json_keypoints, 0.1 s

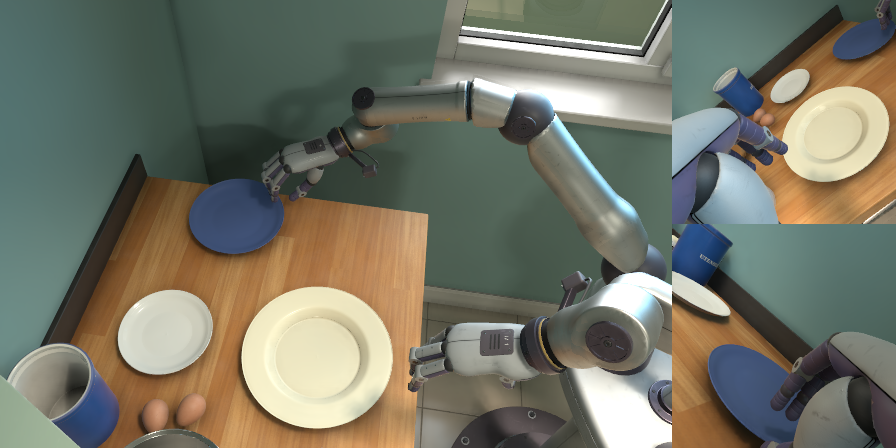R 651 -521 48, 43 5 -90, 90 9 43, 28, tips 16 29 137, 24 73 138, 6 74 137, -14 75 134. L 464 -15 227, 0 0 -100, -93 38 0, 106, tips 17 12 136, 28 -115 137, 6 -116 138, -18 -116 134. Camera 722 258 982, -14 -59 -80, -98 19 3
{"right": {"points": [599.1, -527.7, 156.2, 629.2, -523.7, 37.7, 672.2, -519.3, 58.4], "thumb": [16.2, 29.0, 136.7], "index": [24.5, 73.5, 138.1], "middle": [5.5, 73.5, 137.5], "ring": [-13.9, 74.8, 134.1]}, "left": {"points": [463.5, -15.0, 347.4, 405.4, 8.7, 227.4, 521.7, -38.7, 227.4], "thumb": [16.5, 12.1, 135.8], "index": [28.4, -114.9, 137.3], "middle": [5.5, -115.6, 137.8], "ring": [-17.6, -116.0, 133.8]}}

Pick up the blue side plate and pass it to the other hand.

{"right": {"points": [600.7, -529.1, 153.2, 630.7, -525.2, 34.6, 674.0, -520.7, 55.5], "thumb": [16.1, 29.3, 136.8], "index": [24.1, 73.7, 138.2], "middle": [5.5, 73.7, 137.6], "ring": [-13.5, 74.8, 134.1]}}
